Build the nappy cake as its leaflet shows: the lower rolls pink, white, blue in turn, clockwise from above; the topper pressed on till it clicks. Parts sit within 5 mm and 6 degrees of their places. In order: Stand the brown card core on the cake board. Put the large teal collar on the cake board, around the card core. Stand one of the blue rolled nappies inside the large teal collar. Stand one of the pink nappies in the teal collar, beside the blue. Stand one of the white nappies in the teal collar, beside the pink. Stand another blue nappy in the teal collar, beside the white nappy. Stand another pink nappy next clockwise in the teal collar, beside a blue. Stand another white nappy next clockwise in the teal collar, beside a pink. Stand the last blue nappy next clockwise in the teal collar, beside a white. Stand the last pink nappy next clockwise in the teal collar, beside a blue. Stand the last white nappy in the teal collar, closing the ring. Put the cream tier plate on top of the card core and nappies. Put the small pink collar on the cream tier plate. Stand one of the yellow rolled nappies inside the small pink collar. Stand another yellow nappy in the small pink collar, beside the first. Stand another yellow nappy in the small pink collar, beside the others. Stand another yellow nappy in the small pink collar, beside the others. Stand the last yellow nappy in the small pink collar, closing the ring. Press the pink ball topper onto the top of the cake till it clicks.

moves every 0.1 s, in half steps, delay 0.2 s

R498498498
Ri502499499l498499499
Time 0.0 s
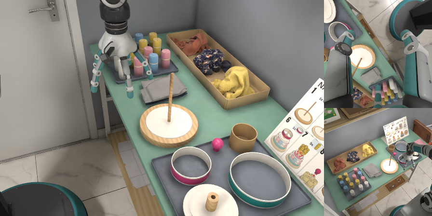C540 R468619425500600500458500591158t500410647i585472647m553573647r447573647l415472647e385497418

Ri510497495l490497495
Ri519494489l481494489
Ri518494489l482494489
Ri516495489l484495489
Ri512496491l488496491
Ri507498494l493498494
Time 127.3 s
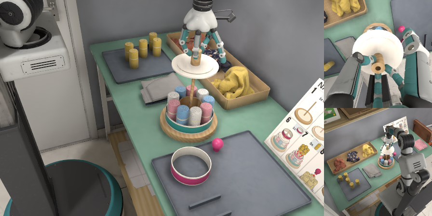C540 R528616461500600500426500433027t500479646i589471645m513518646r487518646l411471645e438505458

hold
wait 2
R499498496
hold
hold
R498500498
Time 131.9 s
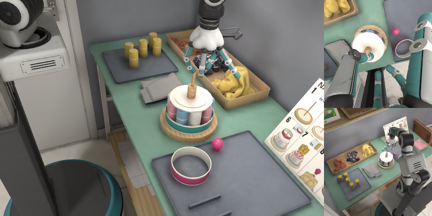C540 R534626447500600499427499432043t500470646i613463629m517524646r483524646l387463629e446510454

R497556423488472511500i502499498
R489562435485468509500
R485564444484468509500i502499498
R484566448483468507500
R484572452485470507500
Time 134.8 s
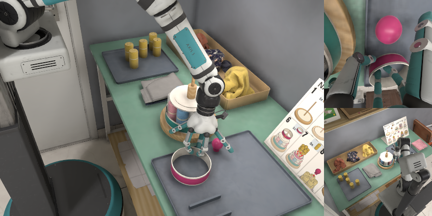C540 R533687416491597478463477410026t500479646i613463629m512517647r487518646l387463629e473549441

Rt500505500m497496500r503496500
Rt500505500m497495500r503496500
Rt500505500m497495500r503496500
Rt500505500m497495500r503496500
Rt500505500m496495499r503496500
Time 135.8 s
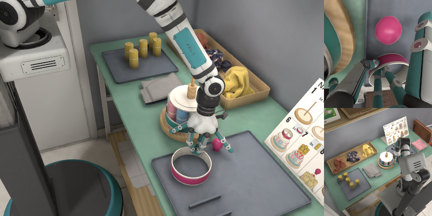C540 R533687416491597478463477410004t500492647i613463629m506508652r493509648l387463629e473549441

R498424500t500512495i494502505m491491494r507493492l506502505
R498404500i493503506l507503506
R498394500t500509495i494502505m492489493l506502505
R497392505i494502505l506502505
R498394513i494502505r507492494l506502505
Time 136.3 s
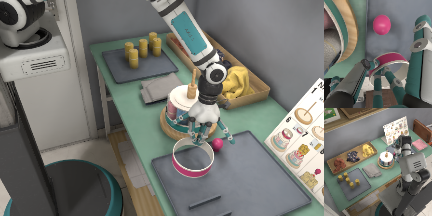C540 R533672416491597478463477410001t500493647i608465633m505506650r493508648l392465634e468538442

R499396527t500508495i494502504l506502504
R499404545i494502504
R502414561
R501428577i494502503l504501503
R501440587l506502503
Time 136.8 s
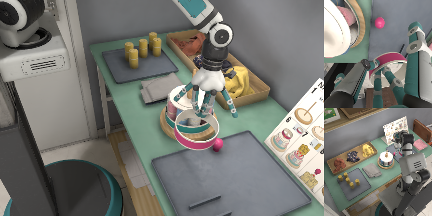C540 R533645422491597478463477410001t500493646i599468640m505506650r493508648l401468640e458522447

R502448593500502500500i495501502l505501503
R503452595i495501502l501500500
R501454596i496501502r507493494l502500501
R501454596
R503452595
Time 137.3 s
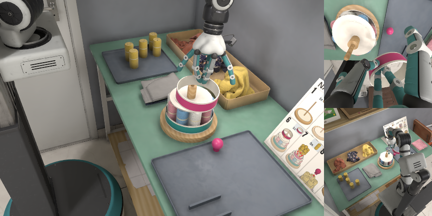C540 R534628445491597478462476411001t500493646i592470643m505506650r494508648l406469643e452515457

R502460593t500508496m491489492
R503492585
R500530571
R500568541500502502500
R500594512
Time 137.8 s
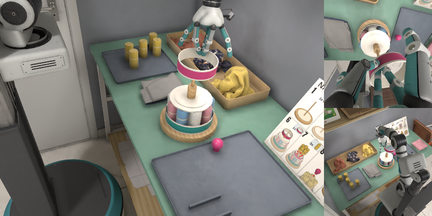C540 R535619471491597478462476411001t500493647i590471645m505506650r494508648l408470644e450514467

R500602498
R497594496
R497574496
R498552498
R498526498
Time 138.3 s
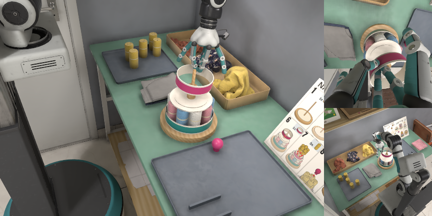C540 R535643476490597478461476411001t500493647i589471645m505506650r494508648l408470644e459525471

hold
hold
R500498498
R498500498500500498500
R491508496500500490500
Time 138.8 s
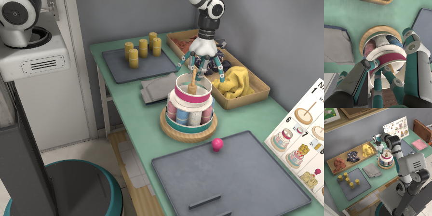C540 R535650476490597478461476411001t500493647i589471645m505506650r494508648l408470644e461528472

R484516493499500484500
R486518493502500487500
R493514497
R500508502502500498500
R503502505
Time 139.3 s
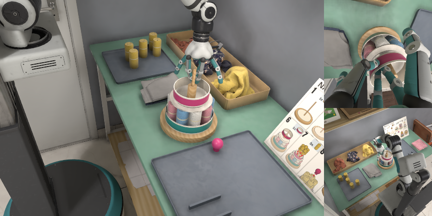C540 R533653475498598478460479411001t500493647i589471645m505506650r494508648l408470644e459525472

R501500504500500500500
R498502502
R498504502498500500500
R500504500496500501500m490488491r506492494
R500502500
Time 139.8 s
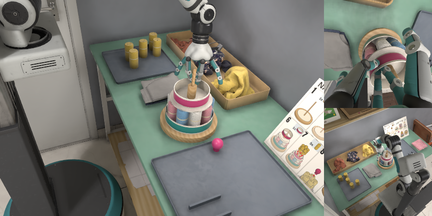C540 R534655476499598479459480411001t500493647i589471645m505506650r494508648l408470644e460526472

hold
hold
R498498498
hold
hold
R497500496
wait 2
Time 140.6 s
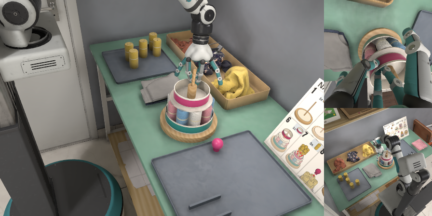C540 R534656477499597477459478411001t500493647i589471645m505506649r493508647l408470644e461527473

hold
Rt500504498m495494496r504496497
R498500498t500500499m500499500r500499500
Rt500499500m501501498r500501500
Rr499501500
Rt500499500m500501498
Rt500499500m501501499r499501499
Rt500495499i502500499m503504499r498503499l499500499
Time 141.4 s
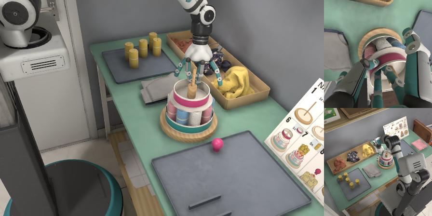C540 R534656476499597477459478411004t500491647i589471645m507507648r492509648l408470644e461527473

Rt500491499i512496493m504507499r496506499l489497493
Rt500489499i516495491m505508499r495508499l484495490
R500494500t500489500i516495490m506509500r494509500l485495489
R500476498t500490500i512496491m506509500r494509500l489496491
R496456503t500490500m507510500r493510500l493498494
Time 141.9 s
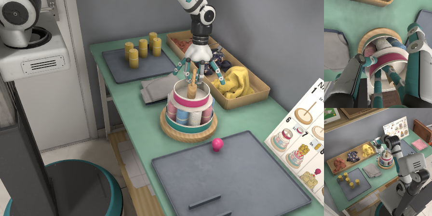C540 R534656476498597477459478411021t500481646i602467638m511514647r489515646l397466637e461527473

R480448520502498500500t500489500m507510500r493510500
R460454545504496501500t500489500i504499496m507510500r493510500l497499498
R445474564506496501500t500492500m505508500
R437496574506496501500m503505500r498503500
R434510576506496501500i502499498
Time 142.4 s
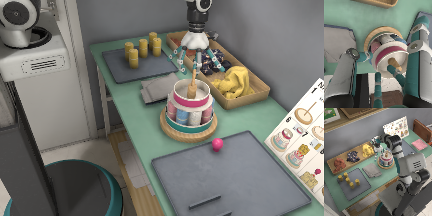C540 R528646483499598479461480410053t500465646i608465633m520527647r479529646l387463629e455520474

R434512578506496501500l499500499
R434512576506496501500
R434512576508498500500
R434512576508496500500i504499497
R436512576508496500500
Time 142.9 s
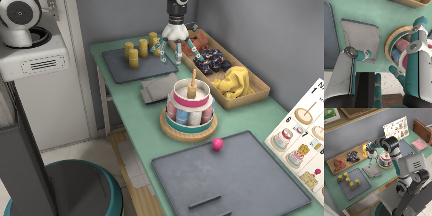C540 R511649505500599484465485408059t500463646i607465634m522531647r478530646l389464631e446515482

R436512576508496500500
R436512576506496501500i503499497
R434512576506496501500
R434512576508496500500
R434512576508496500500
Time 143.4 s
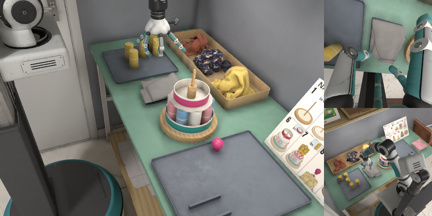C540 R493653527500599490468490406059t500463646i611464631m522531647r478530646l389464631e439514491

R436512576508496500500
R436514576508496500500
R438516576508496500500
R439522571507496503500
R445528562506496501500
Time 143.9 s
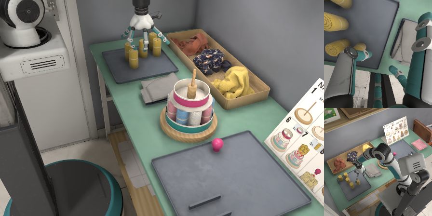C540 R475657549501600496472497404059t500463646i612463629m522531647r478530646l389464631e432515501

R461532542
R478530523504500501500
R491518506
R498504498
hold
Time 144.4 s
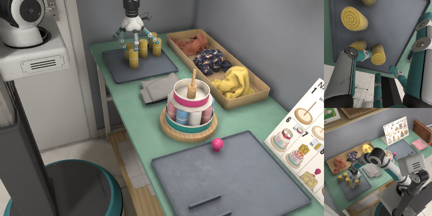C540 R465665562500600500474500404059t500463646i612463629m522531647r478530646l389464631e429521510

R500498498
R500502498m499498500r501499500
R502518498t500504500m497496500r503496500
R502536498500498500500t500508500m495493500r505494500
R502534498t500510500m494492500r506492500
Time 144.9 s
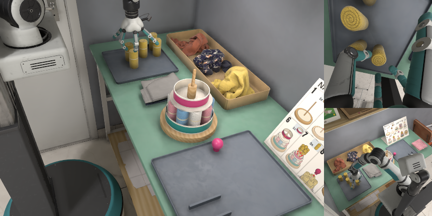C540 R465666562500600500474500404059t500463646i612463629m522530647r478530646l389464631e430521511

R499524496t500501499m498497499r501498499l499500499
R499510496t500505498i495502504m496495498r503495498l501500501
Rt500505498i494502505m496495498r503496498l505502504
Ri494502505l507502506
R500494498i494502505l507502505
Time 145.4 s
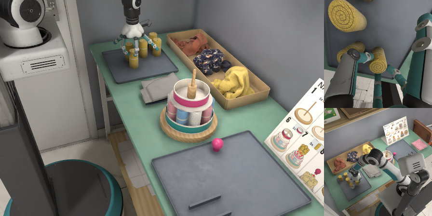C540 R465673562500600500475500403043t500470645i610464631m517523646r482524646l390464632e432526514

R503476493i494502505m497496498l506502505
R509456484500502500500i494502504l506502504
R527444460500504500500i494502504m497496498r503496499l506502504
R544442436500506500500i493502504l503501502
R554446422500506500500i493502504l504501502
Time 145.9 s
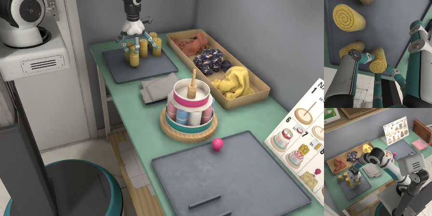C540 R467667559500600500474500404040t500471646i601467638m516522646r483523646l400467640e431523511

R559452419500506500500t500505498i493502504
R561456417500506500500i493502504l503501502
R559458417498506500500l504501502
R559456417498506500500
R561456417500506498500
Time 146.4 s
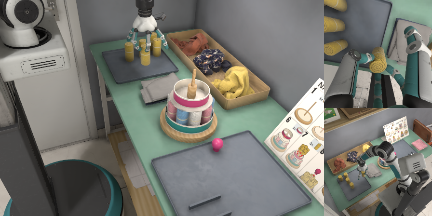C540 R483654538500600501468501405039t500472645i592470644m516522646r484522646l405469642e434513496

R561458415500508498500
R561458415498508500500t500504499r503497499l502501501
R561456417498506500500
R559458417500506500500
R559456417500506498500
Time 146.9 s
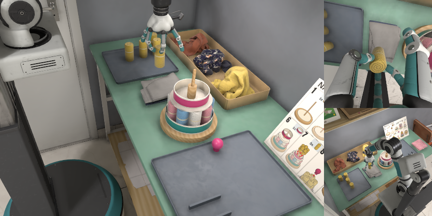C540 R499642516500600500462500408038t500473645i590471645m516522646r484522646l409470644e436508482

R561456417498506498500m497496498r503496498l501501500
R561458417498508500500
R561458417500508500500
R561458417500506500500
R559460417500506498500
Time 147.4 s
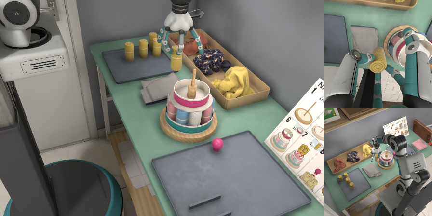C540 R516631494500600500456500410038t500473646i590471645m516521646r484521646l411471645e438506471

R559466417498506498500
R556474422498506500500
R542496443500506500500
R524514465
R509512484
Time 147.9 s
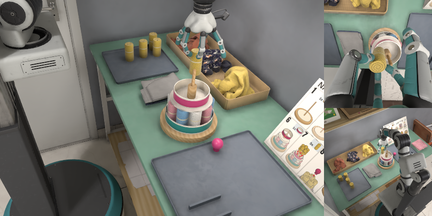C540 R532623472500600500451500413037t500473646i590471645m516521645r484521646l411471645e443508463

R501504494
hold
hold
R498516498502500502500
R497536496505500503500
R499550496504500501500
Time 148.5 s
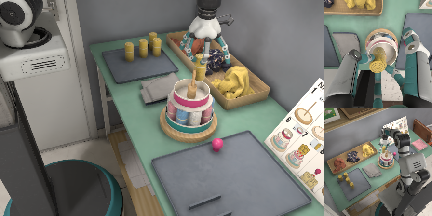C540 R534625469500600500450500413037t500473646i590471645m516521645r484521646l411471645e446511461

R500554498t500505498m498497499r503497498
R496548499
R498536498
R498520498
hold
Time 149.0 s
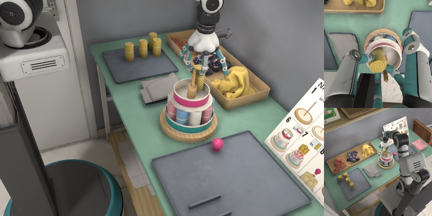C540 R534638469499600503450502413037t500473645i590471645m516521646r485521645l411471645e452515461

hold
hold
Rt500503499m498498499r502498499
R498500498t500501500m499499500r501499500
Rt500499500m500501500r500501500
Rm501501500
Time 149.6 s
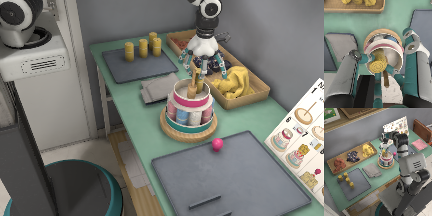C540 R534641469499600503450502413037t500473645i590471645m516521646r485521645l411471645e453517461

Rt500499500r499501500
Rt500499500m501501500r499501500
Rt500497500m502503500r498503500
R500494500t500492500i508498496m504506500r496506500l492497496
R498476500t500491500i513496492m505507500r495507500l487495492
R497454505t500494501i516495489r496506501l487495492
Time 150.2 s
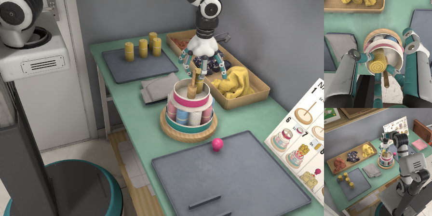C540 R534641469499600503450502413043t500470646i590471645m518524646r483524646l410471645e453517461

R489440527i515495489m502504501r497504501l487496491
R480442555500498500500l490497493
R471468581500496500500i507498495l492497494
R468498594500494500500i504499497l494498495
R466518596500494502500i502499498
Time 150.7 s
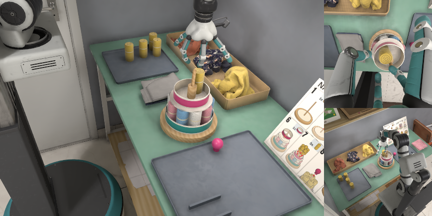C540 R531629477500600503451502413059t500462647i610464632m522530647r478531647l392465633e447512463

R468522596500494500500
R468524596500494500500
R466526596500496500500i502499498
R466526596500496500500
R466524594500494500500
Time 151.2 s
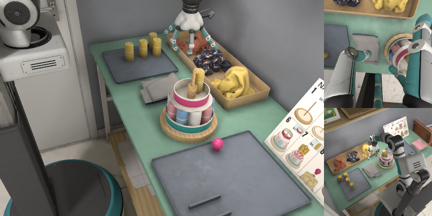C540 R523634504499600502456501410059t500462647i610464631m522531647r478531647l388464630e445512474

R466524594502494500500i501500499
R468524594502494500500
R468524594
R468526594500496500500i501500498
R468526594500494498500
